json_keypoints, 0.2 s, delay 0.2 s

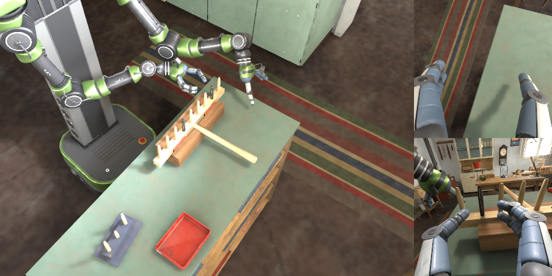R 501 251 129, 99 9 -7, 9 -100 1, 50, tips 0 -34 146, 12 33 147, -12 33 147. L 684 443 72, 48 23 -85, 32 -94 -8, 126, tips 0 75 145, 12 -74 147, -12 -74 147. Base. Camera 1264 -584 1406, -36 42 -83, 75 66 1
{"right": {"points": [381.9, 239.2, 136.9, 497.8, 285.3, 128.8, 504.4, 215.7, 129.2], "thumb": [0.0, -33.8, 145.8], "index": [11.5, 33.2, 146.6], "middle": [-11.5, 33.2, 146.6]}, "left": {"points": [626.4, 415.6, 173.2, 707.3, 374.5, 66.0, 660.2, 512.3, 77.1], "thumb": [0.0, 75.2, 145.4], "index": [11.5, -74.1, 146.5], "middle": [-11.5, -74.1, 146.5]}, "base": [0.0, 0.0, 0.000]}

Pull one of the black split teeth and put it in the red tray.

{"right": {"points": [411.6, 244.9, 128.2, 527.7, 285.5, 119.6, 533.6, 229.1, 119.5], "thumb": [0.0, -25.8, 145.8], "index": [11.5, 26.4, 146.6], "middle": [-11.5, 26.4, 146.6]}, "left": {"points": [626.6, 415.7, 172.3, 707.6, 374.6, 65.1, 660.4, 512.4, 76.2]}, "base": [0.1, 0.1, 0.000]}
